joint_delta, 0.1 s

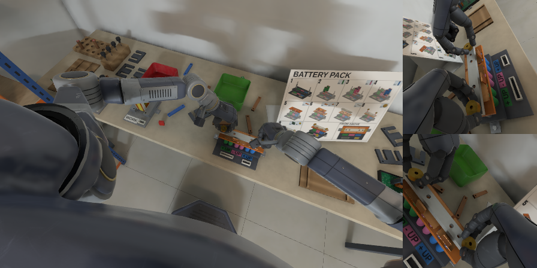R joints 50 58 -110 107 23 -58 55, 448 -88 950, 0 0 -100, 94 35 0, 14, tips 14 31 123, 23 57 124, 6 63 125, -10 42 56, -22 42 51. L joints 46 65 -105 89 86 -44 -36, 453 71 947, 0 -1 -100, -27 96 -1, 16, tips 17 -31 124, 23 -62 125, 6 -62 125, -10 -41 57, -22 -41 52. Torso joints 718. Base. Head 22 62. Camera 94 24 1560, 43 17 -88, 37 -93 0

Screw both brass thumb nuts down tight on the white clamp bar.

R500500500500500499501487t500499500i500501500m500501500r500500500l500500500 L499500501500501499498487t500501500i500499500m500499500r500501500l500501501 B500500500 E500500
